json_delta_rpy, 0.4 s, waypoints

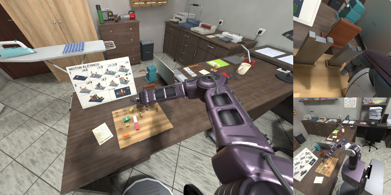R 550 -126 86, 0 0 -100, 87 -49 0, 30, tips 13 10 104, 12 69 105, 5 37 63, -9 34 55, -18 33 50. Base. Head -13 46. Camera 130 -21 613, 68 -15 -72, -22 -98 0

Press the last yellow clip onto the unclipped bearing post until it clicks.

{"arm": {"position": {"x": -2.3, "y": 92.8, "z": 5.9}, "rotation": {"roll": 0.0, "pitch": 0.3, "yaw": -7.5}, "thumb": {"thumb_x": -0.3, "thumb_y": -0.4, "thumb_z": -0.1}, "middle": {"middle_x": 0.0, "middle_y": 0.2, "middle_z": -0.6}, "ring": {"ring_x": -0.1, "ring_y": 0.4, "ring_z": -0.6}, "little": {"little_x": 0.2, "little_y": -0.6, "little_z": 0.6}}, "base": {"forward": 0.0, "left": -0.1, "turn_left": 0.0}}
